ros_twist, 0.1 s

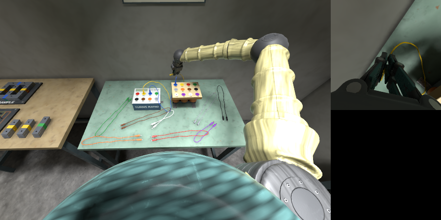R 957 -354 160, 43 -9 -90, -90 -8 -43, 6. Base. Head -16 53. Camera 122 -21 808, 58 -17 -80, -28 -96 0

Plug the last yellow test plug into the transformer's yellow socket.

twist: {linear: {x: -0.134, y: -0.018, z: 0.200}, angular: {x: -0.68, y: -0.70, z: 0.71}}
gripper: {position: 0.000}
cmd_vel: {linear: {x: 0.000, y: 0.000}, angular: {z: 0.00}}
head: {pan: 0.00, tilt: 0.00}
